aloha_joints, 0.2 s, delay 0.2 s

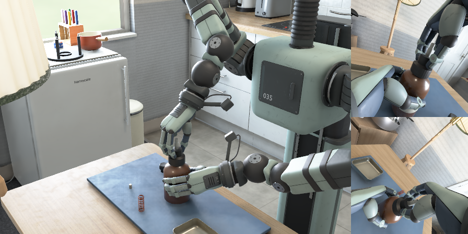R joints 141 4 55 114 54 0 16, 479 -19 946, 0 1 -100, 100 -2 0, 19, tips 9 24 104, 20 55 105, 5 56 105, -8 36 47. L joints 88 40 53 123 -29 39 -27, 478 -20 873, 17 -92 -34, -98 -18 0, 60, tips 13 -5 105, 18 -77 105, 3 -77 105, -10 -77 102. Torso joints 645. Base. Camera 1004 659 1417, -56 -73 -40, -79 61 0
[1.529, 0.697, 0.930, 2.148, -0.509, 0.688, -0.479, 0.74, 0.013, -0.005, 0.105, 0.018, -0.077, 0.105, 0.003, -0.077, 0.105, -0.010, -0.077, 0.102, 2.465, 0.074, 0.954, 1.982, 0.934, -0.005, 0.282, 0.24, 0.009, 0.024, 0.104, 0.020, 0.055, 0.105, 0.005, 0.056, 0.105, -0.008, 0.036, 0.047, 0.645, 0.000, 0.000, 0.000]

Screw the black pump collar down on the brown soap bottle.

[1.527, 0.697, 0.930, 2.147, -0.510, 0.690, -0.478, 0.56, 0.014, -0.038, 0.100, 0.017, -0.061, 0.105, 0.003, -0.067, 0.105, -0.010, -0.073, 0.102, 2.465, 0.118, 0.941, 2.003, 0.876, 0.019, 0.175, 0.05, 0.016, 0.042, 0.098, 0.018, 0.045, 0.102, 0.005, 0.046, 0.102, -0.008, 0.037, 0.046, 0.645, 0.000, 0.000, 0.000]
